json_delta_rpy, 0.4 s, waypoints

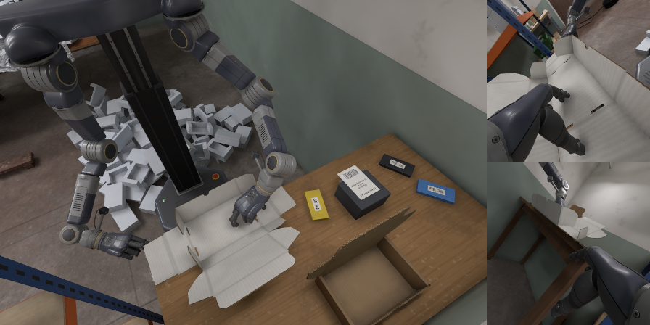R 452 -225 767, 39 49 -78, 48 62 62, 96, tips 15 -12 123, 23 105 125, 6 106 126, -10 40 66, -22 39 60. L 552 148 854, 5 -3 -100, -3 100 -3, 96, tips 13 12 123, 23 -101 126, 4 -98 124, -10 -40 65, -21 -39 58. Base. Camera 913 18 1643, -57 22 -79, 45 89 -8

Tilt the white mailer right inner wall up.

{"right": {"position": {"x": -0.5, "y": -0.5, "z": 48.5}, "rotation": {"roll": -1.0, "pitch": 0.9, "yaw": 1.0}, "thumb": {"thumb_x": 0.0, "thumb_y": -0.1, "thumb_z": 0.0}, "index": {"index_x": 0.0, "index_y": 1.5, "index_z": -0.2}, "middle": {"middle_x": -0.1, "middle_y": -0.6, "middle_z": -0.2}, "ring": {"ring_x": 0.0, "ring_y": 0.3, "ring_z": 0.6}, "little": {"little_x": 0.4, "little_y": 0.2, "little_z": 0.1}}, "left": {"position": {"x": -4.5, "y": -0.6, "z": -13.5}, "rotation": {"roll": 0.8, "pitch": 1.0, "yaw": -0.6}, "grip": 0.98, "thumb": {"thumb_x": 2.8, "thumb_y": -4.8, "thumb_z": 1.5}, "index": {"index_x": 0.8, "index_y": -0.5, "index_z": 0.1}, "middle": {"middle_x": 1.9, "middle_y": -3.2, "middle_z": 1.4}, "ring": {"ring_x": -0.1, "ring_y": 0.0, "ring_z": 0.0}, "little": {"little_x": 0.3, "little_y": 0.0, "little_z": 0.1}}, "base": {"forward": 0.0, "left": -0.1, "turn_left": 0.0}}
